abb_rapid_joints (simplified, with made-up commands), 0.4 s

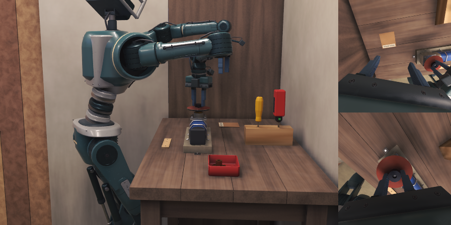R joints 101 37 -104 118 -86 79 -136, 380 -114 150, 1 1 -100, 57 -82 0, 33. L joints 107 -4 -103 39 112 -94 -10, 582 2 279, 0 -1 -100, -78 -62 0, 78. Torso joints 434. Base. Camera -504 -1701 448, 42 89 -18, 91 -42 0
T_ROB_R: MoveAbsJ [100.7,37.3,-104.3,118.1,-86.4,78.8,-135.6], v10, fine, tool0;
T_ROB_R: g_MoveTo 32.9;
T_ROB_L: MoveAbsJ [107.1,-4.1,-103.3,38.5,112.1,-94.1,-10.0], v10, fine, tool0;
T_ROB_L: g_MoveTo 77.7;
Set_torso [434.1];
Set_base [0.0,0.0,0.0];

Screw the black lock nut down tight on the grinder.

T_ROB_R: MoveAbsJ [101.0,37.1,-104.9,117.8,-85.9,78.4,-84.0], v10, fine, tool0;
T_ROB_R: g_MoveTo 22.5;
T_ROB_L: MoveAbsJ [107.0,-4.1,-103.4,38.6,112.1,-94.0,-10.0], v10, fine, tool0;
Set_torso [435.5];
Set_base [-0.1,-0.1,0.0];
